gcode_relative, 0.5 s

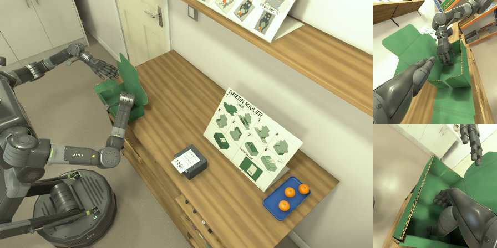R 518 -23 837, 2 1 -100, 21 98 1, 62, tips 9 8 123, 21 85 125, 4 85 125, -12 86 122, -27 88 109. L 515 192 929, 13 -24 -96, -43 86 -27, 30, tips 55 -104 75, 27 -143 97, 4 -153 102, -18 -145 98, -41 -123 84. Base. Camera 204 -1021 1932, 38 51 -78, 80 -60 0

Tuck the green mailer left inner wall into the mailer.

T1 G91 G1 X0.0 Y0.3 Z0.0 A0.0 B0.0 C0.0 S61.4
T2 G91 G1 X-60.3 Y89.3 Z-19.0 A0.6 B0.4 C-0.4 S29.5
T2 M100 (little) 1.0 0.4 0.6
